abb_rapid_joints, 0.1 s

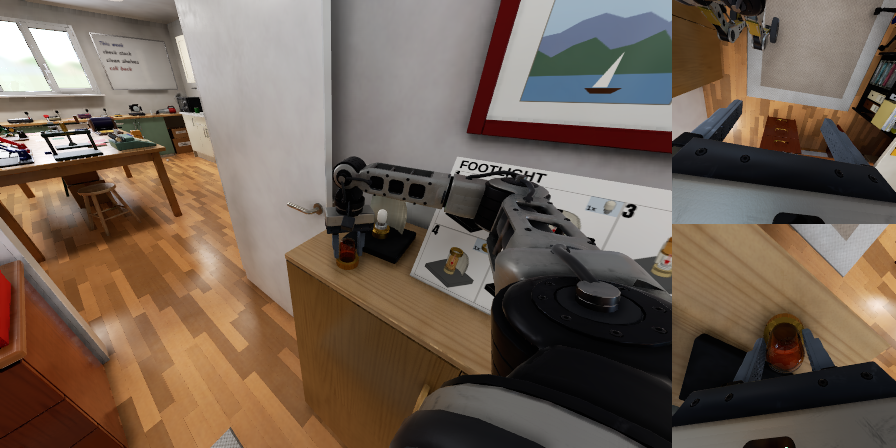R joints 73 76 -72 94 -94 92 -125, 421 -437 36, 0 0 -100, 60 80 0, 50. L joints 21 140 17 97 -31 115 -161, 226 335 408, 0 0 -100, 0 100 0, 110. Torso joints 418. Base. Head -46 30. Camera 103 -65 401, 60 -62 -50, -72 -70 0
T_ROB_R: MoveAbsJ [73.0,75.5,-71.6,94.1,-94.3,92.2,-124.9], vmax, fine, tool0;
T_ROB_R: g_MoveTo 50.3;
T_ROB_L: MoveAbsJ [21.5,139.9,16.6,97.4,-31.3,115.2,-160.6], vmax, fine, tool0;
T_ROB_L: g_MoveTo 110.0;
Set_torso [417.9];
Set_base [0.0,0.0,0.0];
Set_head [-45.9,30.0];

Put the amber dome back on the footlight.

T_ROB_R: g_MoveTo 37.2;
Set_base [-0.1,0.0,0.0];
